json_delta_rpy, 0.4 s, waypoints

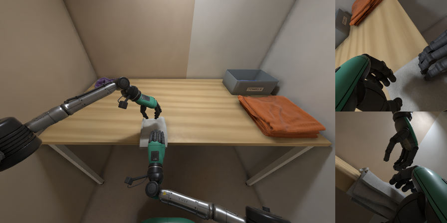R 477 69 0, 85 2 -53, 53 2 85, 78, tips 15 0 124, 21 93 126, 4 93 125, -13 93 122, -28 95 107. L 566 87 90, 7 0 -100, -11 99 0, 30, tips 15 -24 124, 21 -69 125, 4 -70 125, -12 -70 122, -28 -72 109. Base. Head 0 35. Camera 143 0 504, 75 0 -66, 0 -100 0

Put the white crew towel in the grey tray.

{"right": {"position": {"x": 0.7, "y": -0.8, "z": 1.9}, "rotation": {"roll": 0.0, "pitch": -0.1, "yaw": 0.0}, "thumb": {"thumb_x": 0.1, "thumb_y": 0.1, "thumb_z": 0.0}, "index": {"index_x": 0.0, "index_y": 0.2, "index_z": 0.0}, "middle": {"middle_x": 0.1, "middle_y": 0.5, "middle_z": 0.0}, "ring": {"ring_x": 0.0, "ring_y": 0.2, "ring_z": 0.0}, "little": {"little_x": 0.0, "little_y": 0.2, "little_z": 0.1}}, "left": {"position": {"x": -0.1, "y": 0.1, "z": 0.1}, "thumb": {"thumb_x": 0.0, "thumb_y": 0.0, "thumb_z": -0.3}, "index": {"index_x": -0.1, "index_y": -0.5, "index_z": -0.4}, "middle": {"middle_x": 0.2, "middle_y": -0.5, "middle_z": 0.2}, "ring": {"ring_x": -0.5, "ring_y": -0.3, "ring_z": -0.4}}, "base": {"forward": -0.1, "left": 0.0, "turn_left": 0.0}}
